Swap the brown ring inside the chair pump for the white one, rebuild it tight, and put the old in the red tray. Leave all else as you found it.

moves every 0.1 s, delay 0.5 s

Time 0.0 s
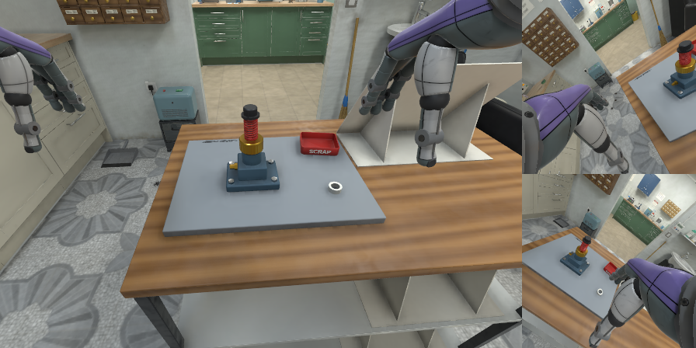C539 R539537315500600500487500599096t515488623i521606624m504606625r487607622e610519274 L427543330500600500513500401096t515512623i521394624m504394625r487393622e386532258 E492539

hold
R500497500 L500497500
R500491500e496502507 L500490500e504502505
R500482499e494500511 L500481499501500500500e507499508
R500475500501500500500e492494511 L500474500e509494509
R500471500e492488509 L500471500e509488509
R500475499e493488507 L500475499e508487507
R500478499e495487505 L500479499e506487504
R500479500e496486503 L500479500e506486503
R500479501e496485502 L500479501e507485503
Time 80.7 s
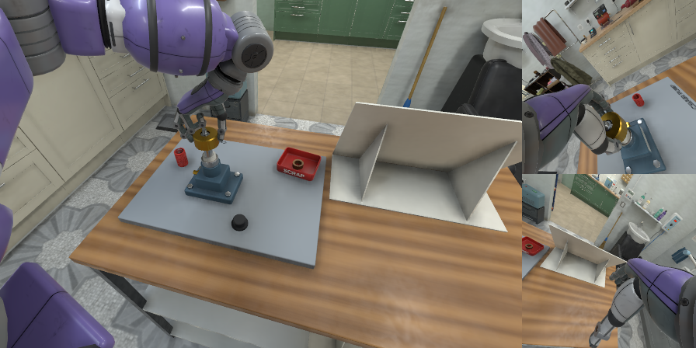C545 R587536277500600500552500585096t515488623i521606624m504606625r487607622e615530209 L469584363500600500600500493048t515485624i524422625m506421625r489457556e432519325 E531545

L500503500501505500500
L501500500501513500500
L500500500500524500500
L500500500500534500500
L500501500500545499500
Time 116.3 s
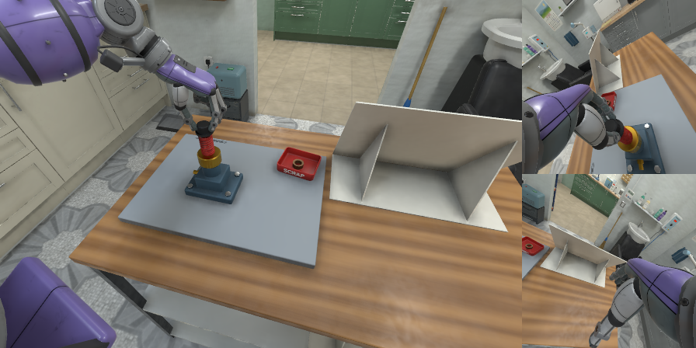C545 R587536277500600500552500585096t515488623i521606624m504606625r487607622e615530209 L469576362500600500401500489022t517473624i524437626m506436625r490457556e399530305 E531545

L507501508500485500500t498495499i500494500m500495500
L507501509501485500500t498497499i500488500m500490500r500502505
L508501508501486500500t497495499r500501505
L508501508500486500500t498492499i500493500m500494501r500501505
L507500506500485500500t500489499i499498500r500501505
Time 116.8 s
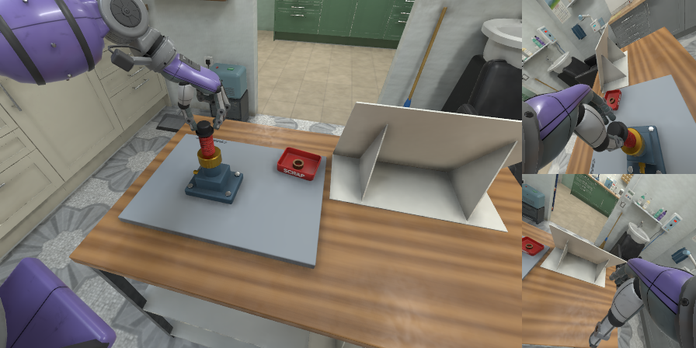C545 R587535277500600500552500585096t515488623i521606624m504606625r487607622e615530209 L472576364500600500403500477034t518484625i524436626m506435625r490457556e400529306 E531545

L506500504500485500500t503487499m500499500r500501505
L505500502501485500500t506487500
L505500501501485500500t510488500
L505500500500485500500t512490500e501497500
L505500499500484500500t514493500e502496500
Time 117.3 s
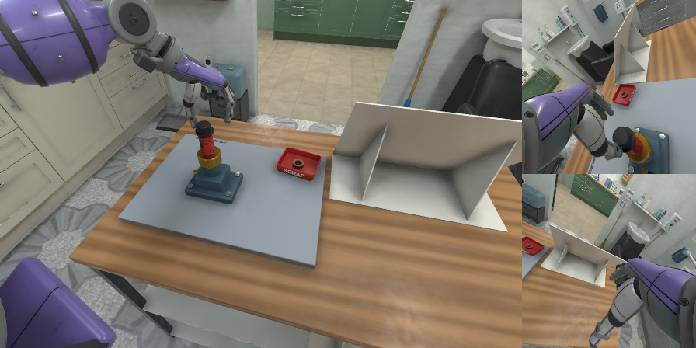C545 R587536277500600500552500585096t515488623i521606624m504606625r487607622e615530209 L474576368500600500411500454054t511493624i524423626m506424625r490458561e400529306 E531545

L504501497500484500500t514499501e501496499
L501502496500485500500t511505502
L499502497500485500500t507509502
L498502497500485500500t503512502
L497502497500485500500t499513501
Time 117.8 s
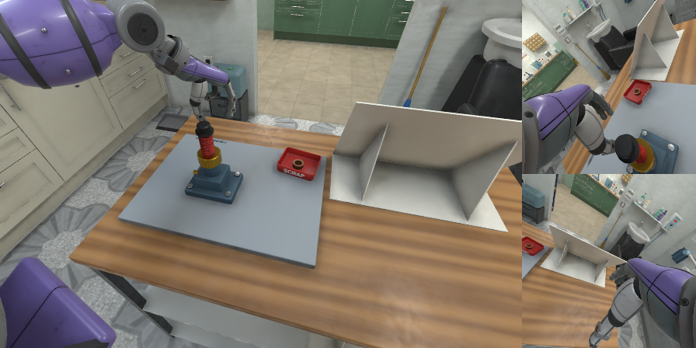C545 R587536277500600500552500585096t515488623i521606624m504606625r487607622e615530208 L475576370500600501424500435044t507481623i523423626m506423625r490459566e400529306 E531545

L496501497500485501500t496513501
L495501496500485501500t494513501
L494501496500485501500t493512501
L493501497500485500500t491511500
L492501497500485500500t490508499
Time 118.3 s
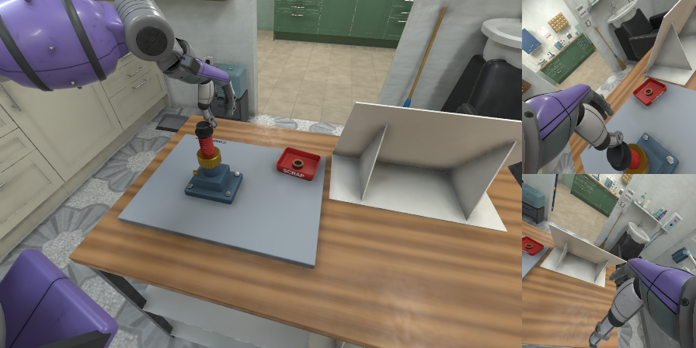C545 R587536277500600500552500585096t515488623i521606624m504606625r487607622e615530209 L476576370500600500443501418037t523475623i523423626m506423625r490459566e400528307 E531545

L492501497500485500500t490505499
L491501498500486501500t491501499
L491500499500486501500t492498500
L491500500500486501500t494495500
L491500500500485500500t495493500
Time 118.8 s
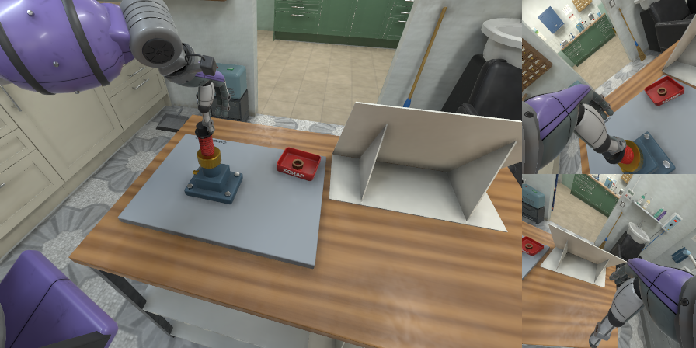C545 R587536277500600500552500585096t515488623i521606624m504606625r487607622e615530209 L474576368500600500469500405050t522488625i523423626m506423625r490459566e401528307 E531545

L492500500500486500500t498492500
L492500501500486500500t499491500
L492500501500486500500t500491500
L492500502501486501500t500490499e505494503
L492500503501486501500t501489499
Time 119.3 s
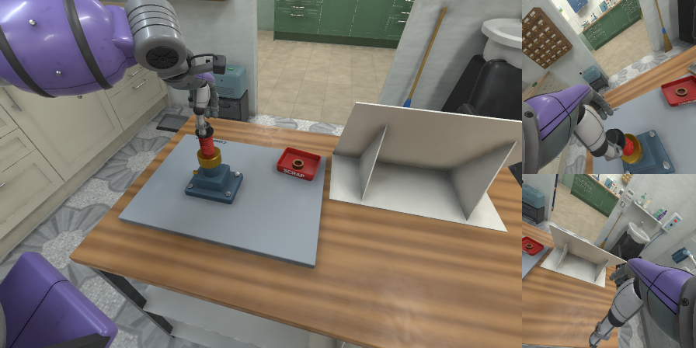C545 R587536277500600500552500585096t515488623i521606624m504606625r487607622e615530209 L470577367500600500494500400056t512493624i523423626m506423625r490459566e401527308 E531545

L493500504500486500500t502488499
L494500505500485500500
L495499505500485500500t505488500
L496499505500485500500t507488500
L498500505500486500500t509488500
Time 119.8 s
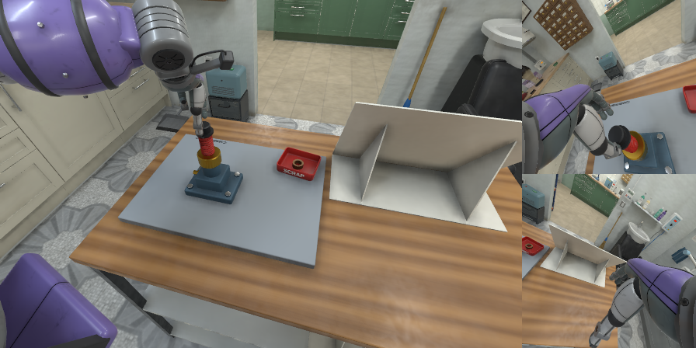C545 R587536277500600500552500585096t515488623i521606624m504606625r487607622e615530209 L466577367500600500520500402053t512490624i523423626m506423625r490459566e403526309 E531545

L499500505501486500500t511490500
L501500505501485500500t512493500
L502500504500485500500t513498500
L503500502500485500500t512503501e515492509
L503500501500485500500t510508501
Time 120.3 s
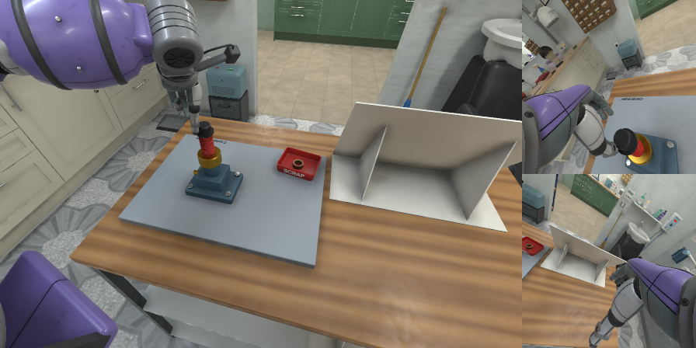C545 R587536277500600500552500585096t515488623i521606624m504606625r487607622e615530209 L463577368500600499544500410048t508486624i523423626m506423625r490459566e406525312 E531545

L504501500500486500500t507512502
L504501499500485501500t504515502
L504501498500486501500t500516502
L504502497500486500500t497517501
L504502495499486500500t495516500
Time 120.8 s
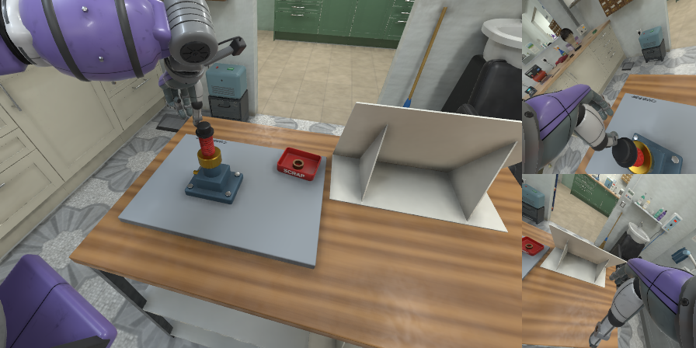C545 R587536277500600500552500585096t515488623i521606624m504606625r487607622e615530209 L462576369500600500565500424033t516471622i523423626m506423625r490459566e411522315 E531545

L503501494499486500500t494514500
L503501493500486501500t492511500
L503500493500486500500t491506500e512496505
L503500493500486500500t490502500
L502500493500486500500t491498500
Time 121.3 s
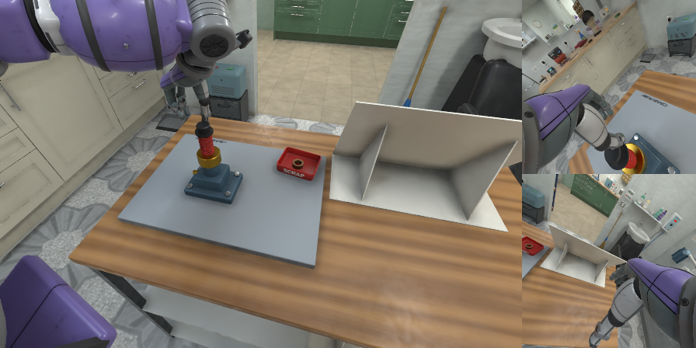C545 R587535276500600500552500585096t515488623i521606624m504606625r487607622e615530209 L463576370500600500582500443043t525480624i523423626m506423625r490459566e418520318 E531545

L501500492500486500500t493496500
L502500492500486500500t495494500e509495503
L510500491499486500500t496493500e517491505
L517500491499487500500t496492499e521491506
L514500494500491500500t500494500
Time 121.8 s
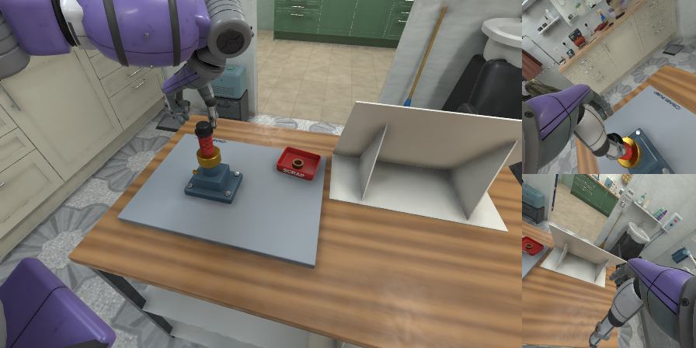C545 R587535276500600500552500585096t515488623i521606624m504606625r487607622e615530209 L464576367500600500594500466057t517494624i523423626m506423625r490459566e423519321 E531545

Lt504496500
hold
Lt503499500
L498500500
L491500501t501500500
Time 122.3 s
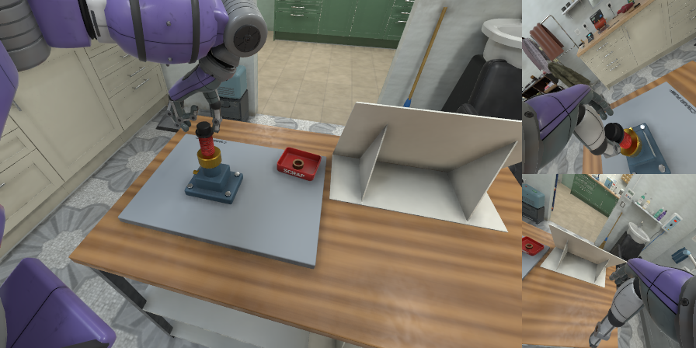C545 R587536277500600500552500585096t515488623i521606624m504606625r487607622e615530209 L468577363500600500600500490050t510487624i523423626m506423625r490459566e430517323 E531545

L484500501
L485500500
L492501497
L496501496t500494500
L497501496t499491500
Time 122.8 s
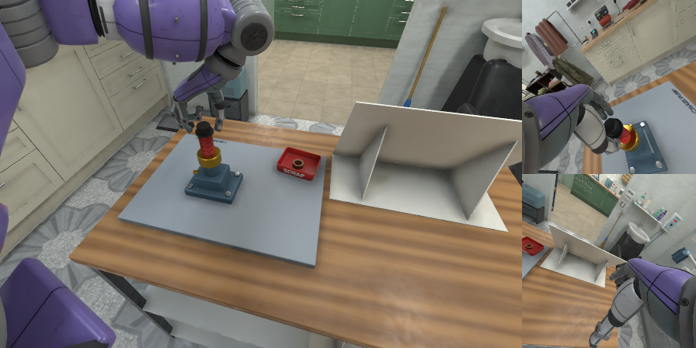C545 R587535277500600500552500585096t515488623i521606624m504606625r487607622e615530209 L469576362500600500600500493046t514483624i523423626m506423625r490459566e431516324 E531545

L496501496t498490500
L495501496t498488499
L494501497t498487499
L493501498t499485499
L493501500t501485499
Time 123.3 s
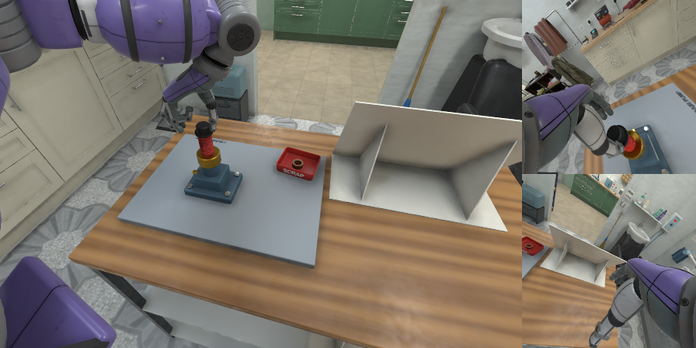C545 R587536277500600500552500585096t515488623i521606624m504606625r487607622e615530209 L464576361500600500600500493053t516491625i523423626m506423625r490459566e426517322 E531545

L494500501t504485499
L494500502t507485499
L494500503t509487499
L494501504t511489499
L495500505t512493499
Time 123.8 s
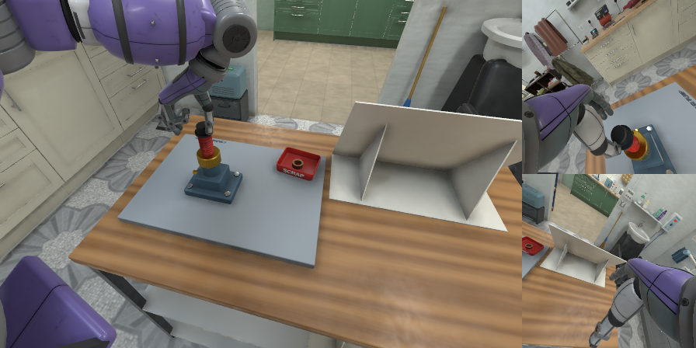C545 R587536277500600500552500585096t515488623i521606624m504606625r487607622e615530209 L463577360500600500600500493051t511489624i523423626m506423625r490459566e424518322 E531545

L497500505t510499500
L498500505t510503501
L499500505t509507502
L500500505t507510502
L501501506t505513502
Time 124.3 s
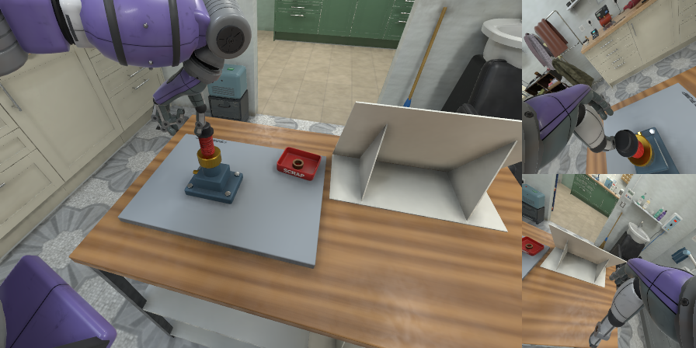C545 R587535277500600500552500585096t515488623i521606624m504606625r487607622e615530209 L460577360500600500600500493037t510475623i523423626m506423625r490459566e423518321 E531545

L502501506t503515502
L503501505t502516502
L504502505t500518502
L505502504t499519501
L506502504t497520501
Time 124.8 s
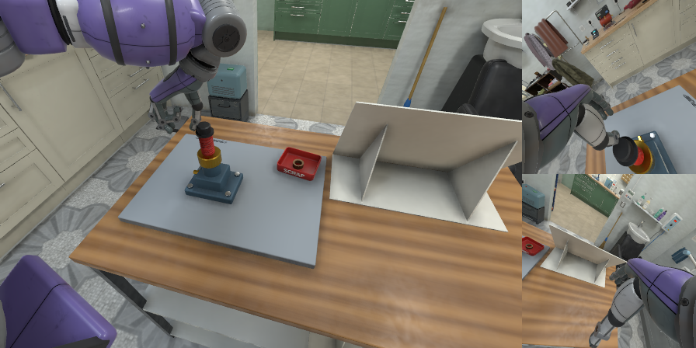C545 R587535277500600500552500585096t515488623i521606624m504606625r487607622e615530209 L459576361500600500600500493034t519471623i523423626m506423625r490459566e422518321 E531545

L507502503t495520500
L507502502t492519500
L507502500t490517500
L506501499t489513499
L506501499t488505499
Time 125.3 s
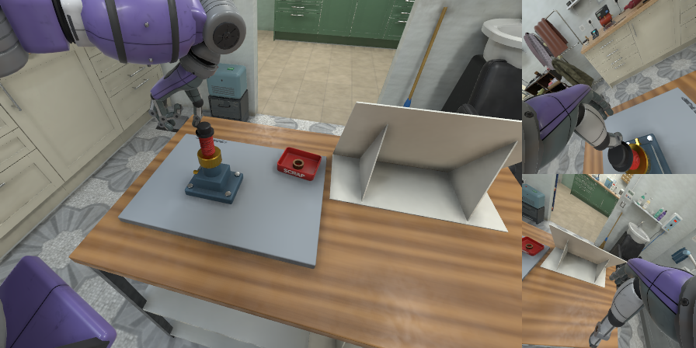C545 R587535277500600500552500585096t515488623i521606624m504606625r487607622e615530209 L458576364500600500600500494039t522476624i523423626m506423625r490459566e423518321 E531545

L505501499t489499499
L505500498t490495500
L504500498t492492500
L504500497t493490500
L503500496t494489499
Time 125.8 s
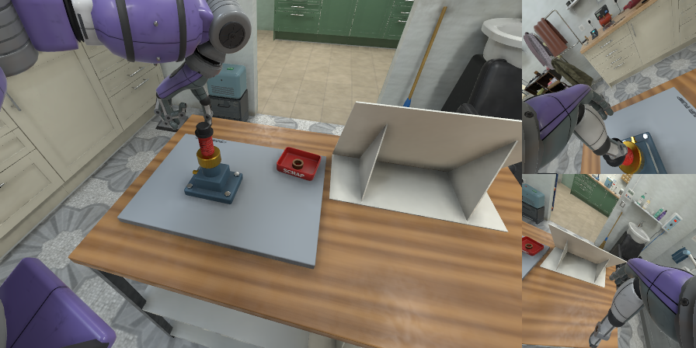C545 R587535277500600500552500585096t515488623i521606624m504606625r487607622e615530209 L460577365500600500600500494057t521494625i523423626m506423625r490459566e425518322 E531545

L503500496t494489499
L502500495t494488499
L501500495t494488499
L502500494t495488499
L509500493t494487499e508495502
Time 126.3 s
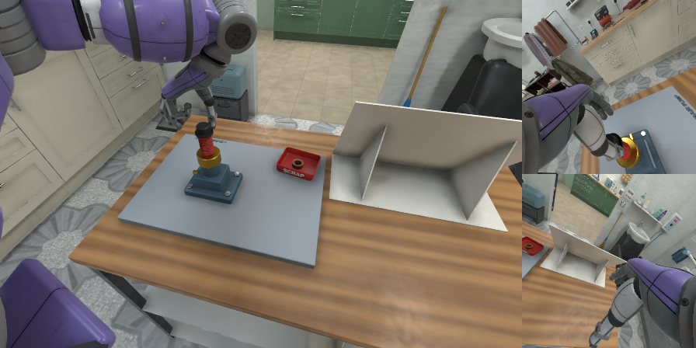C545 R587535277500600500552500585096t515488623i521606624m504606625r487607622e615530209 L463577365500600500600500494056t514494625i523423626m506423625r490459566e427518323 E531545

L515500492t494487498
L513500494
Lt499495499
Lt504505501
Lt505507501
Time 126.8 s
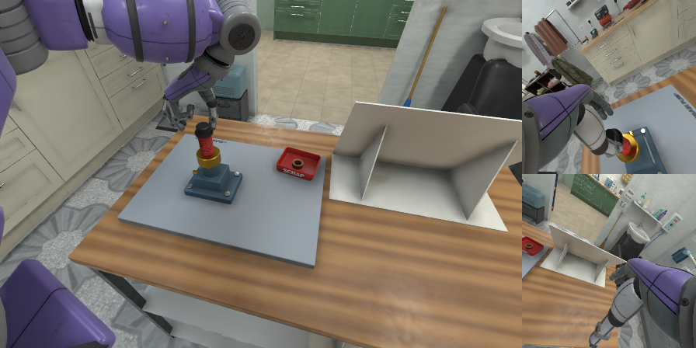C545 R587536277500600500552500585096t515488623i521606624m504606625r487607622e615530209 L465577364500600501600500494051t515488625i523423626m506423625r490459566e428518323 E531545

Lt504500501i500503500m500502500
Li500505500m500505500
L501499500i500506499
L500499501500501500500t501496500i500506500m500505500
Li500505500m500505500
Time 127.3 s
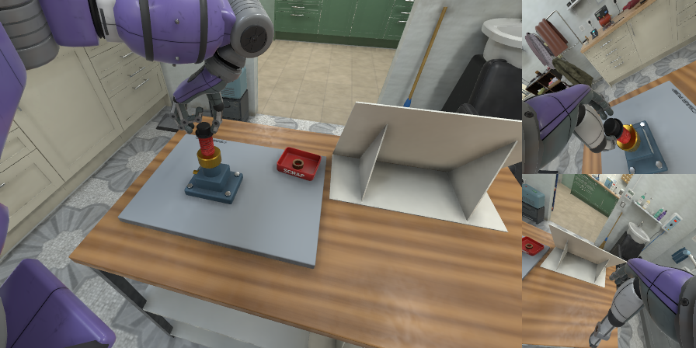C545 R587536277500600500552500585096t515488623i521606624m504606625r487607622e615530209 L469577362500600500600500493039t510477623i523423626m506423625r490459566e431517324 E531545

L500500500t500497500i500504500m500505500
L500500499500501500500t500497500i500505500m500505500
Lt500497500i500505500m500505500
L500500500t500501500i500501500m500501500
Lt501489497i499505498m500504498r500500499
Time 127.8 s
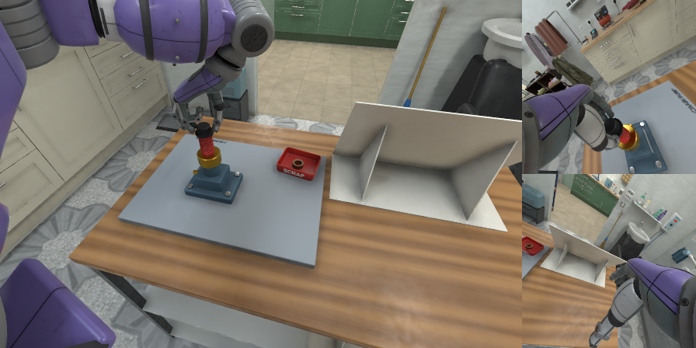C545 R587536277500600500552500585096t515488623i521606624m504606625r487607622e615530209 L469577362500600500600500493033t515476624i523429625m506428625r490459566e431517324 E531545

L501500500500501500500t502477493i499510497m499509496r500500497
L501500500500504500500t503470489i498514495m499514494
L500500500500507500500i498514495r500500497
L499500500500514500500t503472489i498516495m500515494r500500497
L500500500500520500500
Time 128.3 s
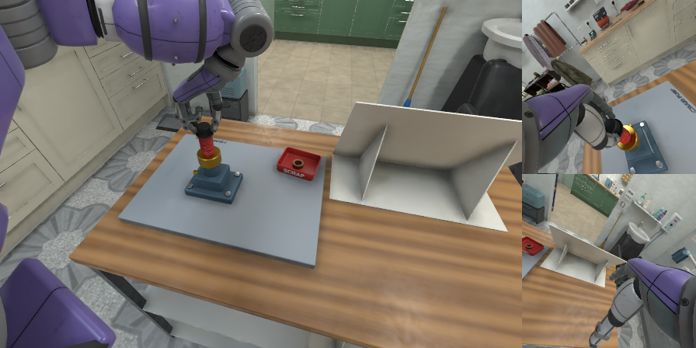C545 R587536277500600500552500585096t515488623i521606624m504606625r487607622e615530209 L469577362500600500600500491026t515475624i524434626m506434626r490459566e431517324 E531545

L500499500500524500500r500500497
L500500501500525500500
L500500501500525500500i497515495r500499497
L501500501500523500500e484499492
L501500501500518500500t498471489m500512495r500499498
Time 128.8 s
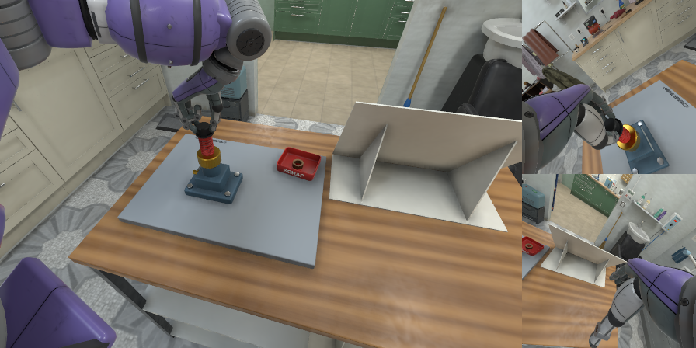C545 R587536277500600500552500585096t515488623i521606624m504606625r487607622e615530209 L469577362500600500597500477021t516471624i524435625m506435625r490459561e429517323 E531545

L501499501500512499500
L501499502500509499500t495471489r500499499
L501499502500509499500
L500500500500500500500
hold
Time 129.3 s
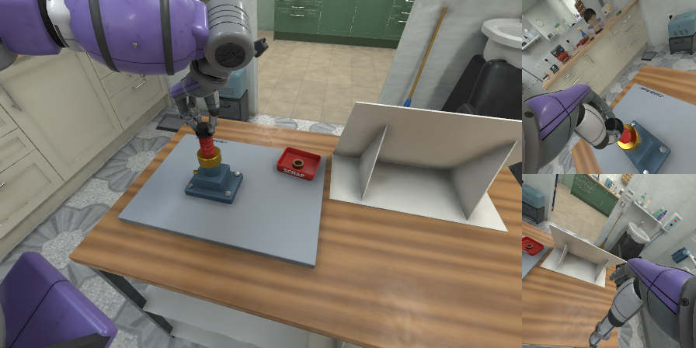C545 R587535276500600500552500585096t515488623i521606624m504606625r487607622e615530209 L469577362499600500580500440021t520471624i523435625m506436625r490458557e421517320 E531545

Lt494471489
hold
hold
L500500500500500500500t497474491i498513496m500511496
Lt497488496i499506498m500505498
